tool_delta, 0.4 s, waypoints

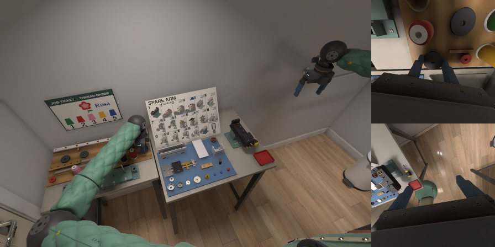R 613 533 716, 0 100 0, 99 0 13, 110. L -241 835 592, 0 100 0, -6 0 100, 45. Base. Camera 1722, 0 73 69, 100 0 0

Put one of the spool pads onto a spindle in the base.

R500501500500500500500 L529454425500499500496 B500500500
